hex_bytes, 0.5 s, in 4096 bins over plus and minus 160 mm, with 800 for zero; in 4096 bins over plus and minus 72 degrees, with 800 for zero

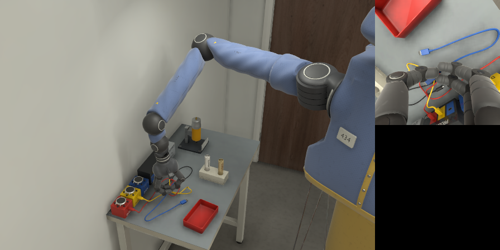R -93 1180 1291, 14 99 1, -94 13 -31, 0, tips 0 -8 158, 15 9 159, -15 7 160. Base. Camera 1243, -1 54 84, 100 2 0

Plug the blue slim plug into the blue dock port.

7598577C58477C44AEFFF800800800800800800800800800800800800
